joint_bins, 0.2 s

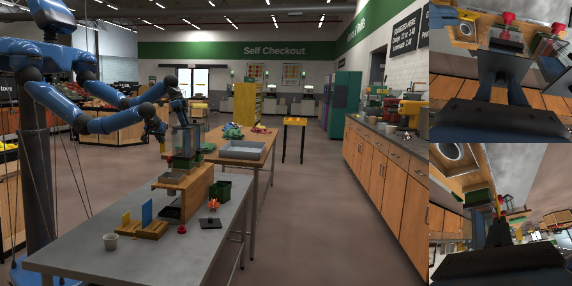R joints 0 49 61 49 -105 -73, 686 -51 363, -2 73 -69, -100 1 3, 2. L joints -14 62 61 -5 -103 12, 763 62 436, 35 0 -94, 1 100 0, 34. Torso joints 702. Base. Camera 1324 -1489 634, -25 95 -18, 97 26 3

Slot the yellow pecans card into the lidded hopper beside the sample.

127 129 129 130 127 132 0 128 128 132 128 124 128 91 128 128 128 128
